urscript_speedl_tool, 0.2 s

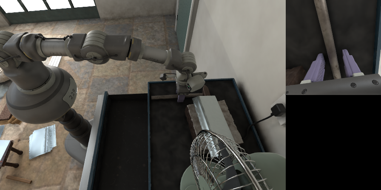R 133 671 452, 0 100 0, 0 0 100, 44. Camera 1647, -7 82 57, 100 8 0

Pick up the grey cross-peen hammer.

speedl(in_tool([0.005, 0.000, 0.002, 0.00, 0.00, 0.00]), a=5)
rq_move(244)
